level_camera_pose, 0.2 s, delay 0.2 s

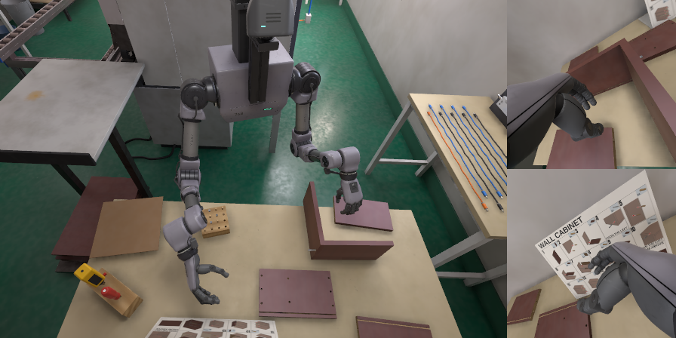R -78 872 197, 87 47 -18, -35 30 -89, 62, tips 15 9 125, 24 87 126, 5 85 126, -14 85 122, -36 85 109. L 399 933 531, -2 100 0, -28 -1 96, 36, tips 15 -21 125, 23 -72 125, 5 -73 125, -13 -73 121, -34 -73 109. Base. Camera 1855, 3 79 61, 100 -3 0
R480718299587547482465530411062t500500500i500500500m500500500r500500500l500500500 L600733383498600500472499596036t500500500i500500500m500500500r500500500l500500500 B500500500

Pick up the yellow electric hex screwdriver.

R458710301574565484458526413059t500502500i500499500m500499500 L600733383498600501472499596036
